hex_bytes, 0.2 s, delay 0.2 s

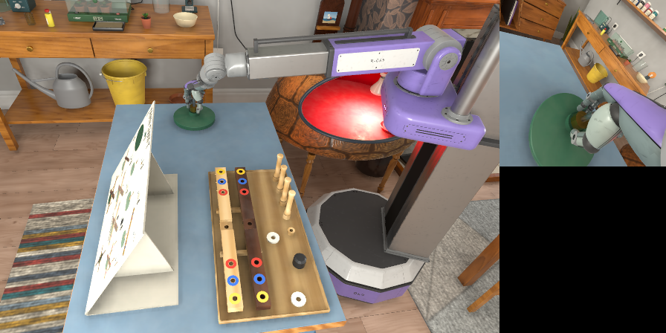R -152 675 1062, 2 100 0, -66 1 75, 35, tips 15 22 122, 24 72 123, 6 72 122, -8 28 68, -17 30 58. Camera 730, 5 67 74, 100 -8 0

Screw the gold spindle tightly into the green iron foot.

8027FE7FF7F67FE2E59CC8008008008008008008008008007F481C8337FF7FA80F
